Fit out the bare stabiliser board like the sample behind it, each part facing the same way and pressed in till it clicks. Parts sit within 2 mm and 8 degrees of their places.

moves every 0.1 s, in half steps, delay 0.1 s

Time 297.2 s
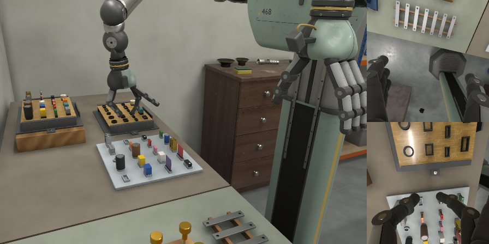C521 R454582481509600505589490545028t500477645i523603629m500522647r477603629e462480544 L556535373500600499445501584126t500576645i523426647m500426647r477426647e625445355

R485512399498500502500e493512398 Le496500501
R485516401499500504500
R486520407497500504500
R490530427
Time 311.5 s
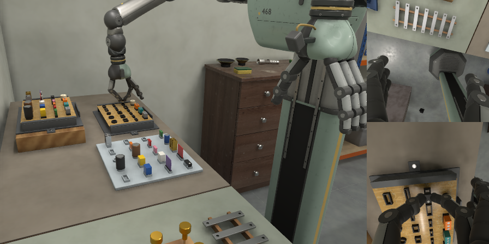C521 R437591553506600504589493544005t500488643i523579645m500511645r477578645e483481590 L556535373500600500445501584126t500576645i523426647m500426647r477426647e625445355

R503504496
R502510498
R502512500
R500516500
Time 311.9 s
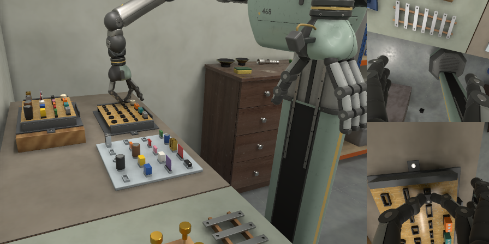C521 R437592552506600504589493544005t500489643i523579645m500511645r477578645e483482589 L556535373500600500445501584126t500576645i523426647m500426647r477426647e625445355

R500524500
R500530500
R502532502
R502510502
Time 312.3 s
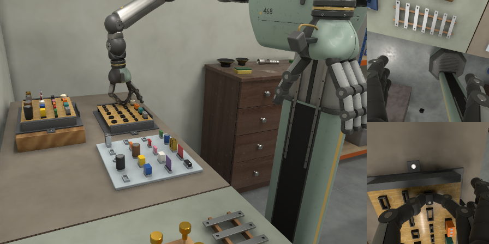C521 R437595552506600504590493544005t500491642i523579645m500513645r477578645e482482588 L557535373500600500445500584126t500576645i523426647m500426647r477426647e625445355

R504494501
R502492502
hold
hold
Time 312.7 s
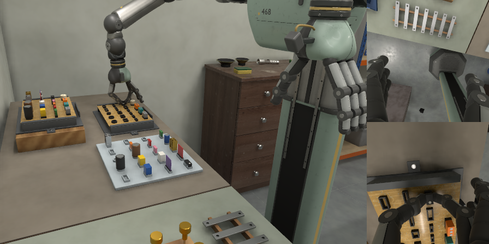C521 R437594552506600504589493544005t500490642i523579645m500512646r477578645e482482589 L556535373500600499445501584126t500576645i523426647m500426647r477426647e625445355

hold
Rt500520490m500465480
R502498500t500507497m500487495
Rt500499500m500500501
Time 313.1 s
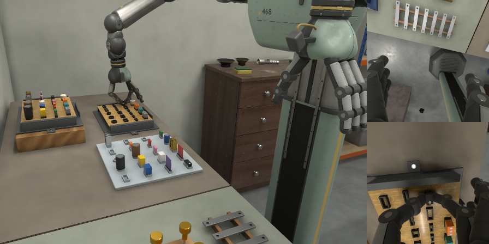C521 R437594552506600504589493544006t500490642i523579645m500513646r477578645e482482589 L556535373500600500445501584126t500576645i523426647m500426647r477426647e625445355

Rm500500499
Rm500500499
R502496500t500500499m500500499
R504478499t500499500
R504464499m500500499
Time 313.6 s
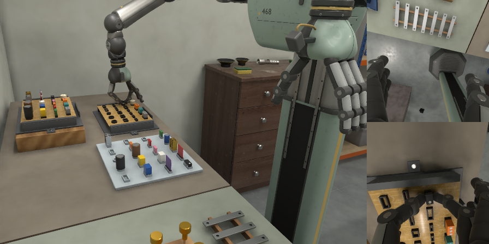C521 R437593552506600504589493544010t500488643i523579645m500515646r477578645e483482589 L556535373500600500445501584126t500576645i523426647m500426647r477426647e625445355

R504472499
Rt500498501i500508496m500501500r500508496
Rt500496502i500514492m500502501r500514492
Rt500495502i500514492r500516491
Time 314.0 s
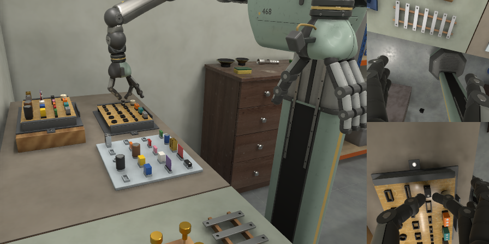C521 R437589552506600504589493544011t500487643i523582643m500515646r477581644e484481590 L556535373500600499445501584126t500576645i523426647m500426647r477426647e625445355

Rt500498502i500518487m500500501r500519487
Rt500503501m500496500
Ri500509493
R504500499t500505500m500495500
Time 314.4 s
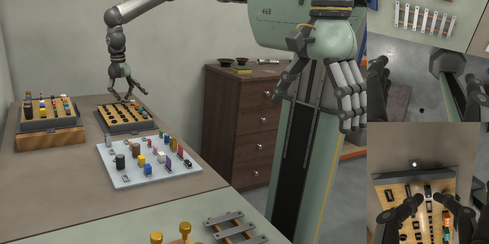C521 R437589552506600504589493544012t500485645i523600631m500515646r477601631e484481590 L556535373500600500445501584126t500576645i523426647m500426647r477426647e625445355

Rt500505500m500496500
R502500500t500505500m500496500
Rt500505500m500495500
Rt500505500m500495500
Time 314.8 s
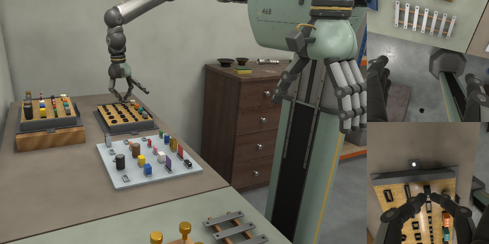C521 R437589552506600504589493544002t500490645i523603629m500510646r477602630e484482590 L556535373500600500445501584126t500576645i523426647m500426647r477426647e625445355

R502500500m500495500
R502512502t500502499m500496498
R502524502t500509495i500496503m500485492r500498502
R502532502t500515491i500494505m500474484r500495504
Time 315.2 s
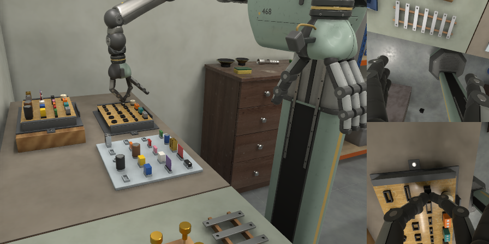C521 R437590552506600504589493544000t500494644i523603629m500509647r477602630e483482590 L556535373500600500445500584126t500576645i523426647m500426647r477426647e625445355

R500532502t500516490i500494505m500468481r500492507
R500508502t500514492i500494505
R500484502i500494505r500494505
R500482502i500493505r500493505
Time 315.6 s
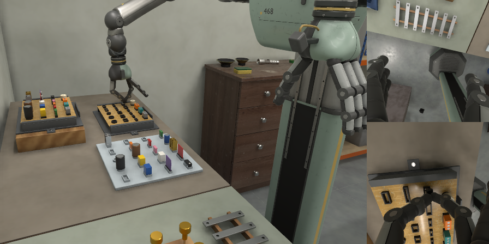C521 R437591552506600504589493544000t500498641i523596635m500510647r477595636e483482590 L556535373500600500445500584126t500576645i523426647m500426647r477426647e625445355

R502488502i500493504
Ri500493504
Rt500515492i500493504
Ri500493504
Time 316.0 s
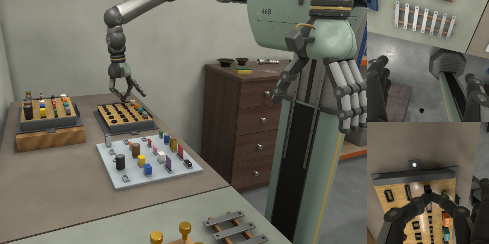C521 R437589552506600504589493544000t500496642i523587640m500509647r477587642e484482591 L556535373500600499445501584126t500576645i523426647m500426647r477426647e625445355

Ri500493504
R502508500
R502524502i500496502
R502534502e486502486
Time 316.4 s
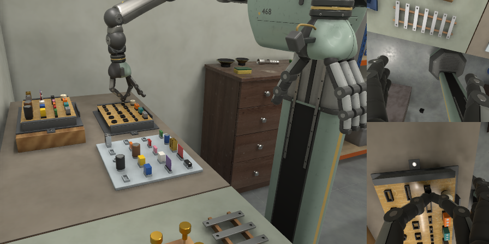C521 R437590552506600504589493544000t500496643i523580644m500509647r477586642e483482590 L556535373500600500445501584126t500576645i523426647m500426647r477426647e625445355

R502538502e486502484
R503524504
R503494504i500499500
R503480504
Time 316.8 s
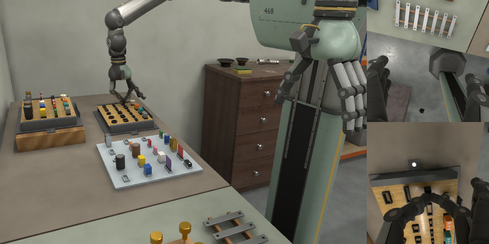C521 R437591552505600504589493544000t500495643i523579645m500508646r477586642e483481589 L557535373500600500445500584126t500576645i523426647m500426647r477426647e625445355

R502480502
hold
hold
hold
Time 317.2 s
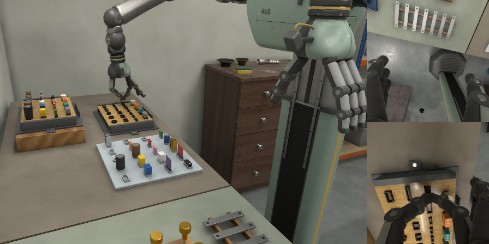C521 R437589552506600504589493544000t500496643i523578645m500507646r477586642e484481590 L556535374500600499445501584126t500576645i523426647m500426647r477426647e625445355

hold
hold
hold
hold
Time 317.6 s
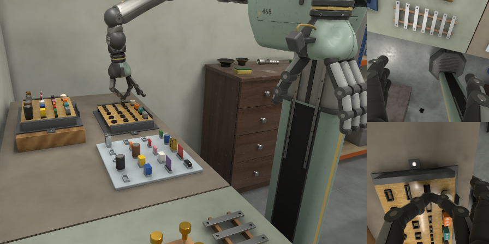C521 R437589552506600504589493544000t500496643i523578645m500507646r477586642e484481590 L556535373500600500445501584126t500576645i523426647m500426647r477426647e625445355

R504486499t500514492i500501500m500472483r500504497
R505478495t500504496i500509496m500484490r500508494
R514472482t500488500i500517491m500504498r500514489
R523472463t500480502i500517490m500515501r500513490
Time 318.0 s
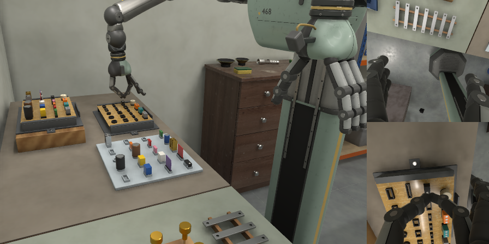C521 R438586551506600504589493544000t500495642i523582643m500507646r477587641e485480591 L556535373500600499445501584126t500576645i523426647m500426647r477426647e625445355

R536474439t500481502i500512492m500516502
R548482421i500506495
R555488414t500494501i500505496m500505501r500505496
R557490410500500498500m500501500
